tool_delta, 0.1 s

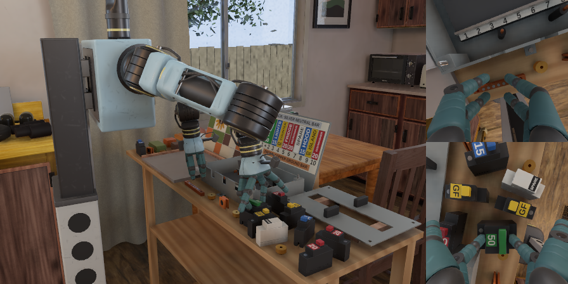R 124 434 951, 17 97 -19, -74 0 -67, 112, tips 19 -92 115, 19 92 115, -19 27 131, -19 -27 131. L -62 441 1217, 10 99 3, 21 0 -98, 23, tips 19 20 131, 19 -20 131, -19 -20 131, -19 20 131. Base. Camera 497, 0 26 96, 100 2 0

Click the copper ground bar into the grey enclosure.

R500500500t500500499i500499500m500482495r500518495 L503498518504503466499t500500500i500500500m500500500r500501500
